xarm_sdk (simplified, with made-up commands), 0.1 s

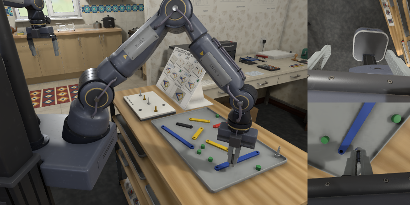R 43 -656 61, 0 0 -100, -34 -94 0, 7. L 402 190 327, 0 0 -100, 0 -100 0, 110. Base. Camera -544 -484 536, 89 14 -42, 14 -99 -2
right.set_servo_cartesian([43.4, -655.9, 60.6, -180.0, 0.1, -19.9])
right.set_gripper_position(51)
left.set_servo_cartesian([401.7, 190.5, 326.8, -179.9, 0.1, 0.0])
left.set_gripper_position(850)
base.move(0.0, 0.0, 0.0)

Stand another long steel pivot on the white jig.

right.set_servo_cartesian([66.7, -642.1, 93.6, -179.9, 0.1, -19.9])
right.set_gripper_position(0)
left.set_servo_cartesian([401.7, 191.0, 326.7, -180.0, 0.1, 0.0])
